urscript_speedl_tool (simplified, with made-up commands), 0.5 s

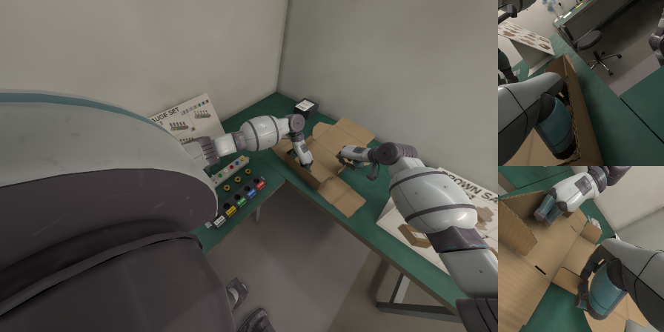R 479 644 503, 28 94 21, -60 0 80, 0, tips 24 48 133, 28 66 137, 9 54 83. L 261 715 524, 0 100 -1, -63 0 78, 12, tips 23 -35 131, 26 -80 132, 9 -54 90. Base. Camera 1514, 0 79 61, 100 0 0

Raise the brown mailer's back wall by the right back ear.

right: speedl(in_tool([0.089, 0.000, -0.026, -0.01, -0.20, -0.01]), a=5)
right: rq_move(254)
right: set_thumb([0.000, 0.000, 0.000])
right: set_index([0.001, 0.000, -0.002])
right: set_middle([0.000, 0.002, -0.007])
left: speedl(in_tool([0.000, 0.000, 0.000, 0.00, 0.00, 0.00]), a=5)
left: rq_move(224)
left: set_thumb([0.000, 0.000, 0.000])
left: set_index([0.000, 0.000, 0.000])
left: set_middle([0.000, 0.000, 0.000])
set_base([0.000, 0.000, 0.000])
